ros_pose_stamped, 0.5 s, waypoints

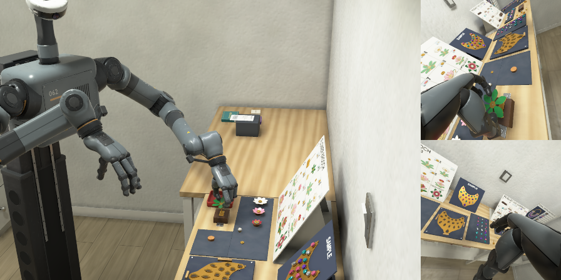R 540 -239 356, 0 0 -100, 100 0 0, 96, tips 17 -13 122, 29 106 123, 6 107 125, -18 107 121. L 553 250 58, 0 0 -100, -90 44 1, 21, tips 17 -20 108, 26 -71 109, 6 -44 70, -13 -41 62. Base. Camera 1413 -1120 967, -51 77 -38, 84 55 -2
right_pose: {position: {x: 0.5399, y: -0.2387, z: 0.3562}, orientation: {x: -0.707, y: -0.707, z: 0.000, w: 0.000}}
right_gripper: {position: 0.0960}
right_thumb: {thumb_x: 0.0168, thumb_y: -0.0127, thumb_z: 0.1219}
right_index: {index_x: 0.0291, index_y: 0.1060, index_z: 0.1235}
right_middle: {middle_x: 0.0056, middle_y: 0.1070, middle_z: 0.1246}
right_ring: {ring_x: -0.0180, ring_y: 0.1068, ring_z: 0.1211}
left_pose: {position: {x: 0.5533, y: 0.2502, z: 0.0575}, orientation: {x: 0.531, y: -0.848, z: -0.003, w: 0.001}}
left_gripper: {position: 0.0212}
left_thumb: {thumb_x: 0.0170, thumb_y: -0.0197, thumb_z: 0.1081}
left_index: {index_x: 0.0262, index_y: -0.0713, index_z: 0.1087}
left_middle: {middle_x: 0.0056, middle_y: -0.0436, middle_z: 0.0696}
left_ring: {ring_x: -0.0132, ring_y: -0.0406, ring_z: 0.0619}
base: {forward: 0.0000, left: 0.0000, turn_left: 0.000}

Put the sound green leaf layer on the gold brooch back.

right_pose: {position: {x: 0.5404, y: -0.2385, z: 0.3564}, orientation: {x: -0.707, y: -0.707, z: 0.000, w: 0.000}}
left_pose: {position: {x: 0.5533, y: 0.2502, z: 0.0455}, orientation: {x: 0.530, y: -0.848, z: -0.003, w: 0.003}}
left_gripper: {position: 0.0182}
left_thumb: {thumb_x: 0.0176, thumb_y: -0.0213, thumb_z: 0.1073}
left_index: {index_x: 0.0262, index_y: -0.0686, index_z: 0.1078}
left_middle: {middle_x: 0.0056, middle_y: -0.0436, middle_z: 0.0704}
left_ring: {ring_x: -0.0132, ring_y: -0.0406, ring_z: 0.0627}
base: {forward: 0.0000, left: 0.0001, turn_left: 0.000}
